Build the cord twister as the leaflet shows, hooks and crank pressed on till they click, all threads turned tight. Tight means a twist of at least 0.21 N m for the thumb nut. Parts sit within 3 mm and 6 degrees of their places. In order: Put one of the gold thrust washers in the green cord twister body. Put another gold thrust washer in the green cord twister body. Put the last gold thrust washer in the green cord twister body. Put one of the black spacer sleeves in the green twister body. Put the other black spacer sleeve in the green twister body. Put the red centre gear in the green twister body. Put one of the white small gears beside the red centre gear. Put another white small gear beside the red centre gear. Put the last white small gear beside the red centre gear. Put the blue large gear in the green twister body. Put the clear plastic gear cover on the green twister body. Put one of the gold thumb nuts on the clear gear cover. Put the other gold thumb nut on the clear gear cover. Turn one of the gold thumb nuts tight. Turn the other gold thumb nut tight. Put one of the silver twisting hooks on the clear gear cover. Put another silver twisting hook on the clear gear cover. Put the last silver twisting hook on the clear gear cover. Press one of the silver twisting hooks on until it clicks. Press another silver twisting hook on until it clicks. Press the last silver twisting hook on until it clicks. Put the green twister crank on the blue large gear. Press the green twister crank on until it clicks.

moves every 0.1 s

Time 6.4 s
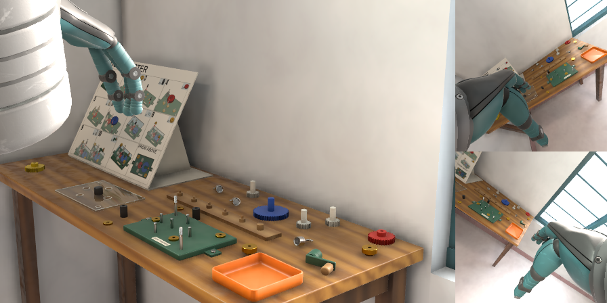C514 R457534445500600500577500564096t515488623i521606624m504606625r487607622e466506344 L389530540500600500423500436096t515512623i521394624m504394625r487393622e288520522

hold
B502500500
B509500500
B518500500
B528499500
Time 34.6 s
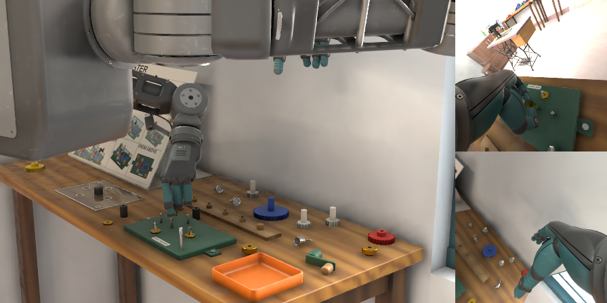C514 R530535552500600500555500584096t515488623i521606624m504606625r487607622e567506457 L474608563500600500506500600007t517469607i518439608m507456564r490458558e396532583

L497504500500487500500
L498502500500491499500e491498502
hold
L500500501
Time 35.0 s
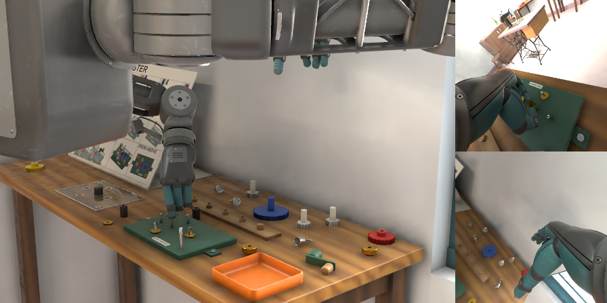C514 R530535552500600500555500584096t515488623i521606624m504606625r487607622e567506457 L473609564500600500492500600007t517469607i518439608m507456564r490458558e392532583

L500500500500500500500
hold
L500500500
L500501501
L501507500
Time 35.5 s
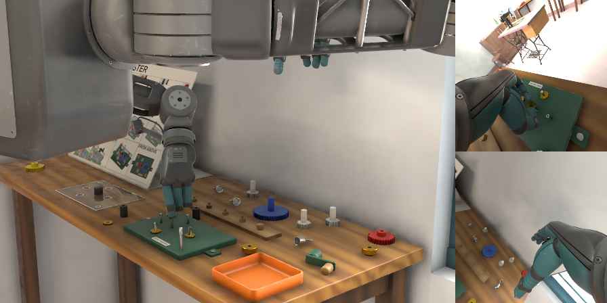C514 R530534552500600500555500584096t515488623i521606624m504606625r487607622e567506457 L473609564500600500492500600007t517469607i518439608m507456564r490458558e392532583

L501513500
L500516500
L500515500
L500510500
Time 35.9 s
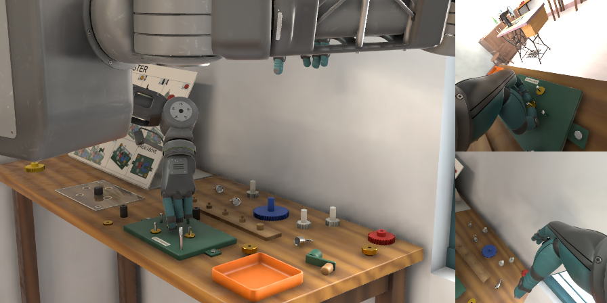C514 R530534552500600500555500584096t515488623i521606624m504606625r487607622e567506457 L473615564500600500492500600007t517469607i518439608m507456564r490458558e393535582

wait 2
Lt500498498i501504498
Lt500499500i500501500
Lt500501500i500499500
L500501500t500504501i500497500
Lt499506501i499494500
Lt499506500i499492500m500501505r500501504
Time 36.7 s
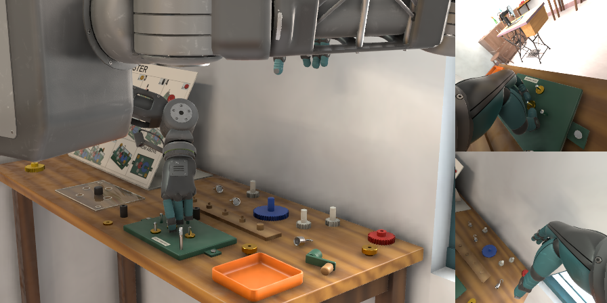C514 R530535552500600500555500584096t515488623i521606624m504606625r487607622e567506457 L473616564500600500492500600011t517472607i518436608m507456564r490458558e394535582

Lt500505500i499493500m500500506r500501505
Lt500504499m500500506r500501506
L499498500t500501500i499496500m500500505r500501504
L497488501500498501500m500501504
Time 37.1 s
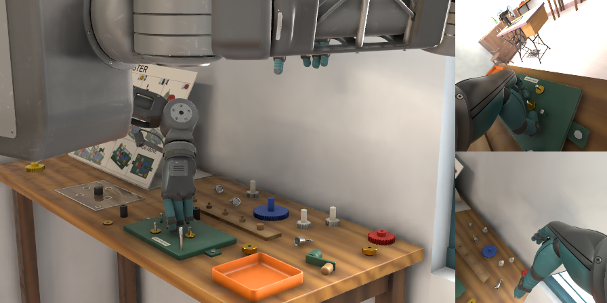C514 R530534552500600500555500584096t515488623i521606624m504606625r487607622e567506457 L473615564500600500492500600019t517477606i517430608m507456570r490459564e393535582

L493477504500496501500t500499500i500499500r500500502
L480474511500491500500i500502500e469483507
L465479517500487500500i500503500
L454489522500484500500
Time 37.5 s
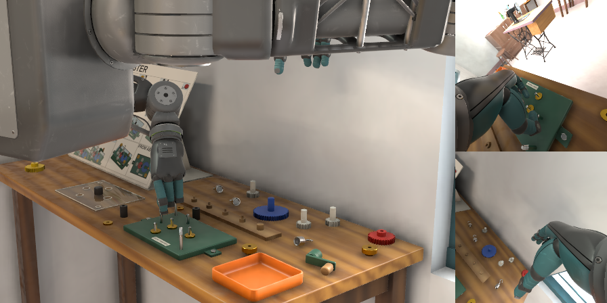C514 R530534552500600500555500584096t515488623i521606624m504606625r487607622e567506457 L466606568500600500481500598018t517476606i517429608m507457574r490460566e382529584

L452497523500484500500i500501500
L453507522499484500500
L457513520499484500500e456494489
L466518516500487500500e469496491
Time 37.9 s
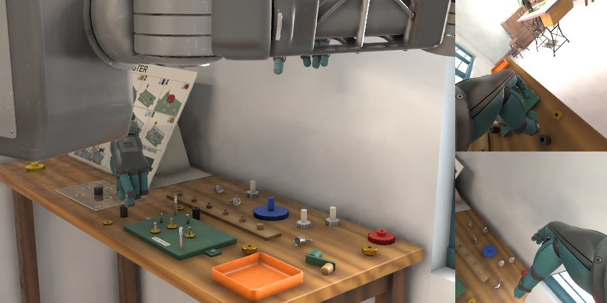C514 R530534552500600500555500584096t515488623i521606624m504606625r487607622e567506457 L447608576500600500459500591018t517476606i517430608m507457574r490460566e361527581

L477518511500490500500
L489512505
hold
hold
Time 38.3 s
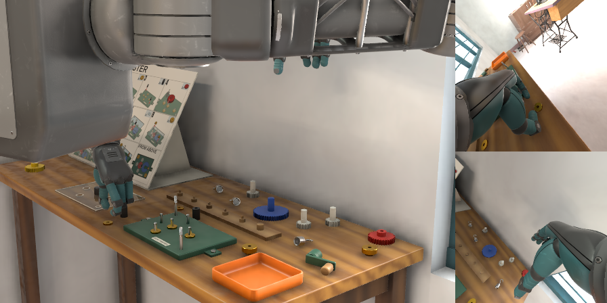C514 R530534552500600500555500584096t515488623i521606624m504606625r487607622e567506457 L440613579500600500451500587018t517476606i517430608m507457574r490460566e355527579

hold
hold
L498507498
L496514497501500500500t501495500i501505500
L495517497
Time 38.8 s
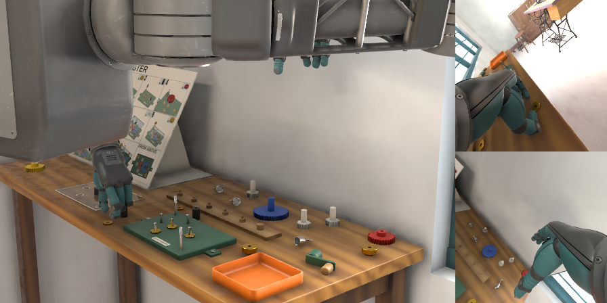C514 R530534552500600500555500584096t515488623i521606624m504606625r487607622e567506458 L440615579500600500451500587016t517475607i517431608m507457574r490460566e355528579

L497514498t500496500i500505500
L499508500t500498500i500505500
Li501505500
Lt500498500
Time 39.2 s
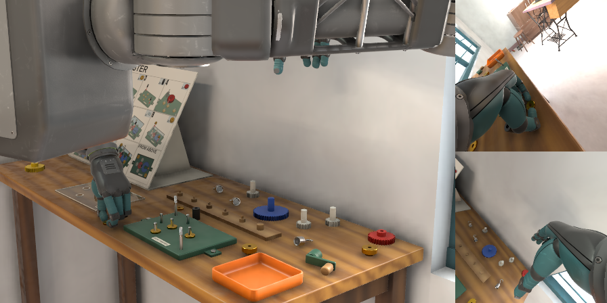C514 R530534552500600500555500584096t515488623i521606624m504606625r487607622e567506458 L439619578500600500451500587008t518471606i518438607m507457574r490460566e356529578

Lt500497500i501504501
L499502500t500500499i500501500
Lt500498499i500503499m500500499r500500498
Lt500497498i500503498m500500497r500500497
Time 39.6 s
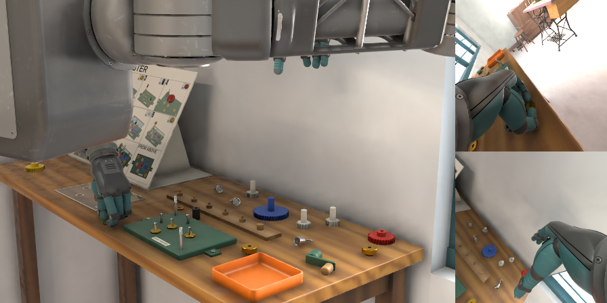C514 R530535552500600500555500584096t515488623i521606624m504606625r487607622e567506458 L439619578500600500451500587007t518470606i518439607m507457573r490460565e356529578

Lt500496499i500504499r500500497
L500500500m500500497r500500497
L503492498500498500500m500500497r500500497
L508482496500496500500m500500497r500500497
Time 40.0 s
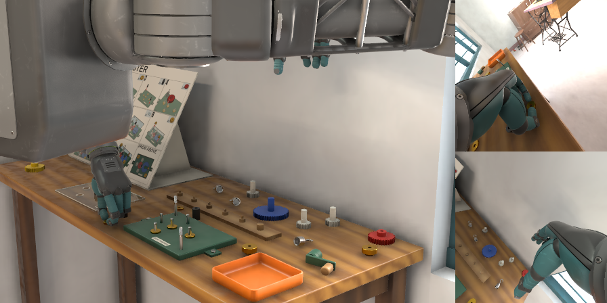C514 R530535552500600500555500584096t515488623i521606624m504606625r487607622e567506458 L440617578500600500450500586006t518469607i518439608m507457569r490459561e355529578

L522479491500490500500
L534482486500485500500m500500497r500499497e510495505
L543486481499482500500e516497507
L544486481500481500500
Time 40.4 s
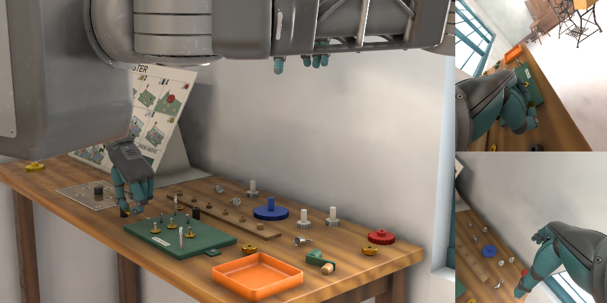C514 R530535552500600500555500584096t515488623i521606624m504606625r487607622e567506457 L454610572499600500433500574006t518469607i518439608m507457566r490459558e358527580

L544487481500480500500m500499499r500499499
L544488483500480499500
L543494490500483499500
L542500498500487499500e531502506
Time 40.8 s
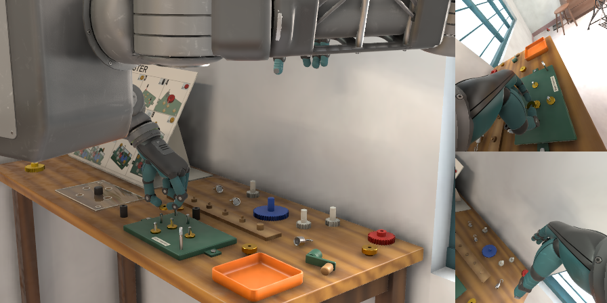C514 R530534552500600500555500584096t515488623i521606624m504606625r487607622e567506458 L471606567499600500416499555007t518469607i518439608m507456565r490458557e368527583

L535506507500492500500
L526509511
L513507508
L504503503
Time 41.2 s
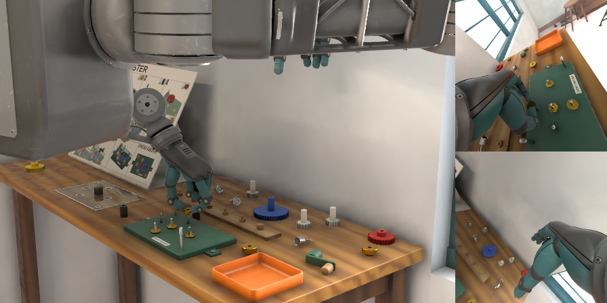C514 R530534552500600500555500584096t515488623i521606624m504606625r487607622e567506458 L481609570499600500414499551007t518469607i518439608m507456565r490458557e378529584

hold
L499500501500500499500
hold
hold
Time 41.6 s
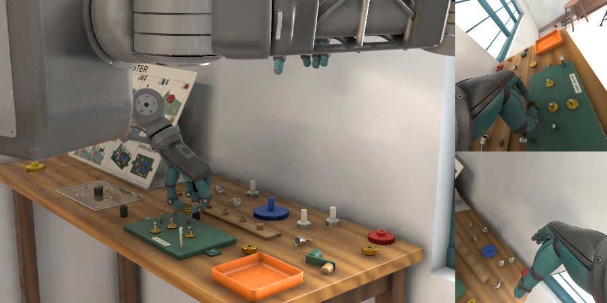C514 R530534552500600500555500584096t515488623i521606624m504606625r487607622e567506457 L480609570500600500414500551007t518469607i518439608m507456565r490458557e378530584

L500507500
L500513500500500501500
L500517500
L500515500
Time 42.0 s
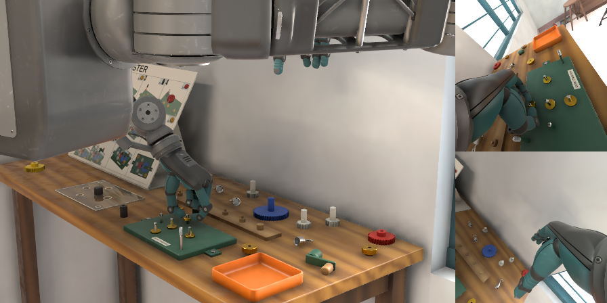C514 R530535552500600500555500584096t515488623i521606624m504606625r487607622e567506457 L480614570499600500414499551007t518469607i518439608m507456565r490458557e379532583

L500510500
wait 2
Lt500498498i501503498
Lt500499500i500501500
Lt500501500i500499500
Lt500504501i500497500
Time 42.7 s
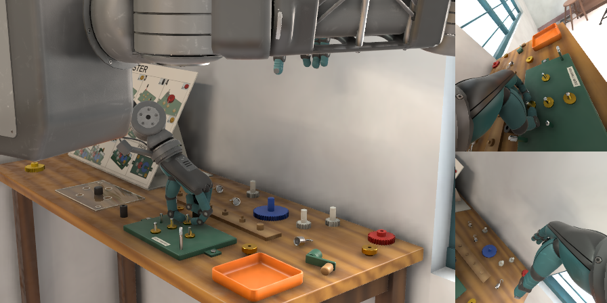C514 R530534552500600500555500584096t515488623i521606624m504606625r487607622e567506457 L480615570499600500414499551007t518470607i518439608m507456565r490458557e379533583

Lt499506500i499494500
Li499493500m500501504r500501504
Lm500500506r500501505
Lm500500506r500501506
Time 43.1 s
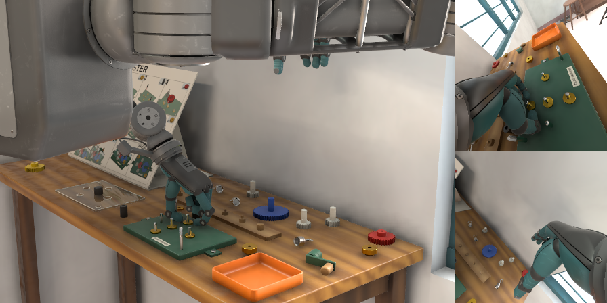C514 R530534552500600500555500584096t515488623i521606624m504606625r487607622e567506457 L480616570499600500414499551016t517475607i517432608m507456570r490459561e379533583

L499498500t500501500i500498500m500500505r500501505
L498490502i500499500
L495479505500501500500e493487504
L488470511500503500500m499500501r500500501
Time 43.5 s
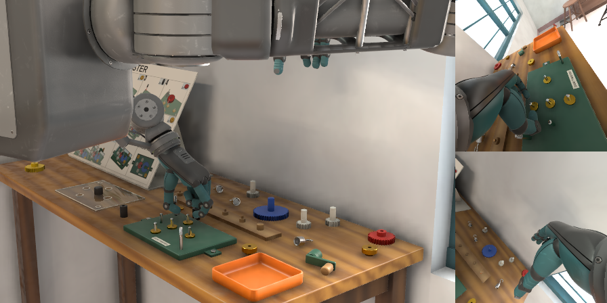C514 R530535552500600500555500584096t515488623i521606624m504606625r487607622e567506457 L479610571499600500414499551017t517476607i517430608m507457573r490460565e378531583

L481467519500504500500
L479471527500505500500m500500501
L482479534500506500500
L491497539500506500500t500500499
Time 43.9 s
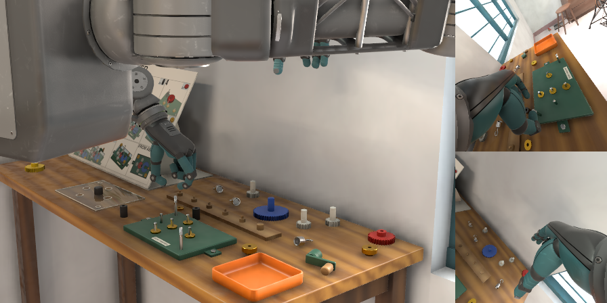C514 R530534552500600500555500584096t515488623i521606624m504606625r487607622e567506457 L472600581500600500418500557018t517476607i517430608m506457574r490460566e370526584

L500515540500506500500
L506527538500506500500
L508528535500505500500e530514499
L507523528500503500500e527510499
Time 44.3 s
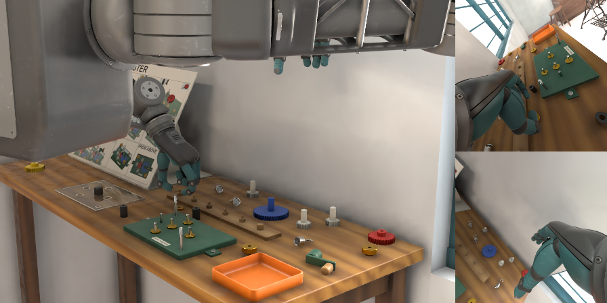C514 R530534552500600500555500584096t515488623i521606624m504606625r487607622e567506458 L473609598500600500423500564017t517476606i517430608m506457574r490460566e379531583

L504517521500502500500
L502510511
hold
hold
hold
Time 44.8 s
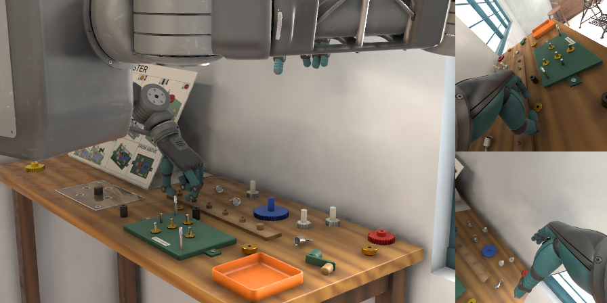C514 R530535552500600500555500584096t515488623i521606624m504606625r487607622e567506457 L474613602500600500424500565018t517476606i517430608m506457574r490460566e384533583

L498507499501501501500
L497513497t500495500i500505500
L497517496
L498514498i501505500
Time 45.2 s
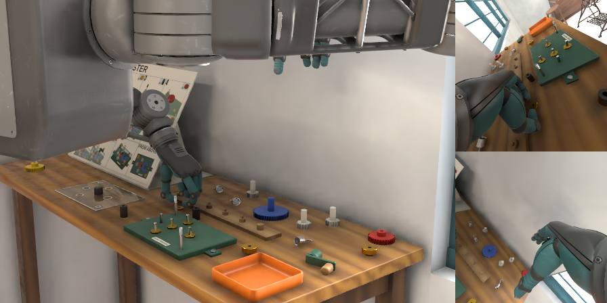C514 R530535552500600500555500584096t515488623i521606624m504606625r487607622e567506457 L473617601499600500424499566012t517473606i517434608m506457574r490460566e385535582

L499508500i501505500
Lt500499500i500505500
Lt500498500i500505500
L499502500t500497500i500505500
